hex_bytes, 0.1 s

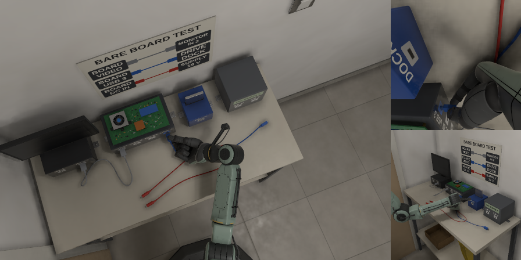R -94 1372 325, -92 3 39, -4 98 -19, 0, tips 19 45 149, 22 68 151, 8 54 76, -13 51 67. Camera 1418, 0 97 26, 100 0 0

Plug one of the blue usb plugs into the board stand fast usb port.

800800800800800800FFF800800800800800800800800800800800800
